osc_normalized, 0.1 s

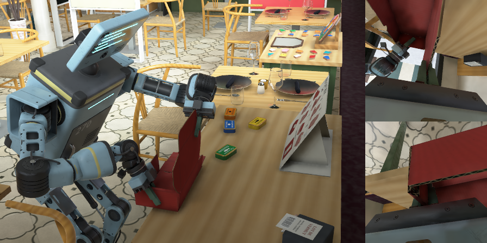R 532 -213 816, 50 8 -86, -15 99 0, 9. L 581 -7 986, 12 -76 -64, 99 15 1, 2. Base. Camera 1196 -1307 1692, -41 81 -42, 90 44 -4

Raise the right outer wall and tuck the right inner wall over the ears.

[0.001, 0.002, -0.002, -0.004, -0.002, -0.001, 0.92, 0.000, 0.000, 0.000, 0.000, 0.000, 0.000, 1.00, 0.000, 0.000, 0.000]
